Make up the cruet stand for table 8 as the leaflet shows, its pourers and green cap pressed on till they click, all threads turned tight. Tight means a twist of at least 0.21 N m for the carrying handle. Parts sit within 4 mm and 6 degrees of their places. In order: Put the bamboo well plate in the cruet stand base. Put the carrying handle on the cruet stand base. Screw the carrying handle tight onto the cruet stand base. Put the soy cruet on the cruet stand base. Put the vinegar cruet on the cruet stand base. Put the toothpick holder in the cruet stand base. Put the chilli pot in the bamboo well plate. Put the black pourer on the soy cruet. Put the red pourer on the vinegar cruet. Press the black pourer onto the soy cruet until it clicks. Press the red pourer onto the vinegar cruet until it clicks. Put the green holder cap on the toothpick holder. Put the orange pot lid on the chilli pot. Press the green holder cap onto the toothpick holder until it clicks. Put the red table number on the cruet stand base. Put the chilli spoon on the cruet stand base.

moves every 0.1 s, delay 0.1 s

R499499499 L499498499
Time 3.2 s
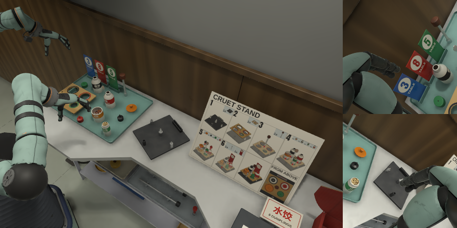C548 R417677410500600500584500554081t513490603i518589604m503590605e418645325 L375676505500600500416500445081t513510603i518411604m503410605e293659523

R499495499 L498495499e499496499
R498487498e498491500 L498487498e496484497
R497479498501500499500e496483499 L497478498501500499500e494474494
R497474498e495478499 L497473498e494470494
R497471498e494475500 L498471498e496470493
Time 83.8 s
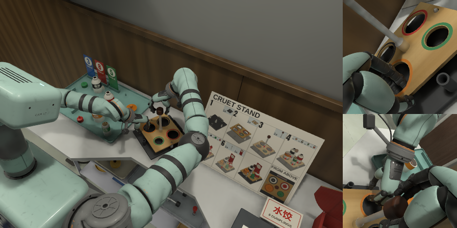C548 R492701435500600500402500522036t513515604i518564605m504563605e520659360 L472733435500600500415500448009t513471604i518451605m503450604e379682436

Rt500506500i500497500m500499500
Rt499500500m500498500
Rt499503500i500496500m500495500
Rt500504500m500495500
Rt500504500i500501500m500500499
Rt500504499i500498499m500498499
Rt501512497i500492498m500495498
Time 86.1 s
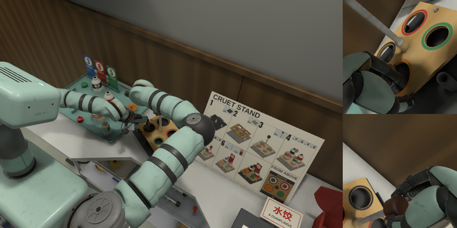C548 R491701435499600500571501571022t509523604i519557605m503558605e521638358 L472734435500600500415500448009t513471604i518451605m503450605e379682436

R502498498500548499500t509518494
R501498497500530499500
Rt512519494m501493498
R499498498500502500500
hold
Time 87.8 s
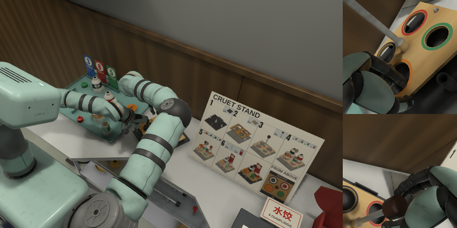C548 R492701435500600501597500523039t510514604i518566605m503565605e506634368 L472734435500600500415500448009t513472604i518451605m503450605e379682436

hold
Rt501500500
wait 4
R501498498
hold
hold
R500499498
hold
Lt501488496i499510496
Lt500496499i500503499m500501500
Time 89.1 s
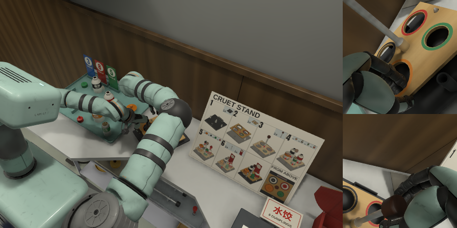C548 R492701435500600501597500523039t512514604i518565605m503565605e506634368 L472734435500600500415500448010t513473604i518450605m503449605e379682436

Lt500501500i500499500m500499500
Lt500501500i500499500m500499500
Lt500501500i500498500m500498500
Lt500502500i500498500m500497500
Lt500506500i500494500m500494500
Lt500509500i500491500m500491500
Lt500507500
hold
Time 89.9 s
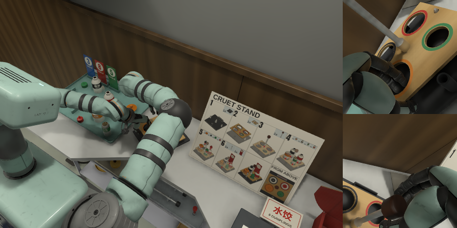C548 R492701435500600501597500523039t512514604i518565605m503565605e506634368 L472733435500600500415500448027t513480604i518442605m503441605e379682436

Li499498500
hold
R500496498 L500497499
R500486498 L500488498
R500474498 L499476498
R501465495500497500500 L497466499
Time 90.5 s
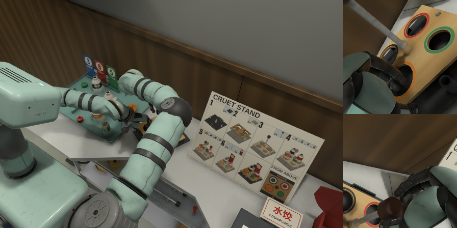C548 R492697435500600501597500523039t512514604i518565605m503565605e506632368 L472730435500600500415500448032t513483604i517439605m503438605e379681437

R503462490500493500500 L494459499500501500500
R505472484499488500500 L487457499500502500500
R507484479499484500500 L480457500500503500500
R508490478500482500500 L475458500500504501500
R509492477500482500500 L472459501500504501500
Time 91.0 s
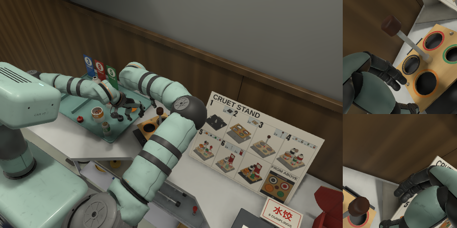C548 R495683428500600500590500543039t512514604i518565605m503565605e514623359 L465708436501600501413501451032t513483604i517439605m503438605e373669441

R508492477499483500500 L471459501499504500500
R508491478499483500500 L470459501499505500500
R508492477500482500500 L470459501500505501500
R508492477500482500500 L471458501500504501500
R509492477499482500500 L472460500500504501500
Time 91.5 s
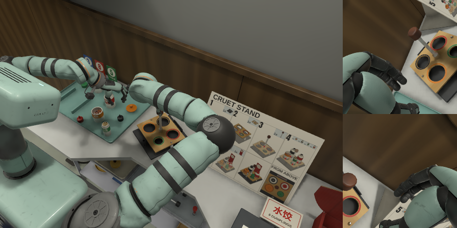C548 R499679416501600501570499571039t512514604i518565605m503565605e529624344 L449686437501600501409501459032t513483604i517439605m503438605e356653441

R508492478499482500500 L474463500499504501500
R508492478500483501500 L480470500499503500500
R508492478500483501500 L486478501500502500500
R508492478499482500500 L492489500
R509492478499482500500
